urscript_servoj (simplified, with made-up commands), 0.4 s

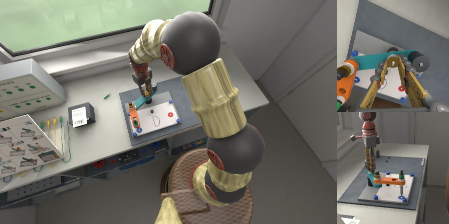R joints -27 19 26 92 0 43 168, 545 263 122, -1 0 -100, 62 -78 -1, 27. Torso joints 255. Camera 39 189 875, 44 -5 -90, -10 -99 0
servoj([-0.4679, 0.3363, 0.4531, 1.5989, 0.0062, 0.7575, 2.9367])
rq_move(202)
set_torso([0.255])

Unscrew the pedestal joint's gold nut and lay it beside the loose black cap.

servoj([-0.4667, 0.3332, 0.4581, 1.5963, 0.0081, 0.7527, 2.1100])
rq_move(218)
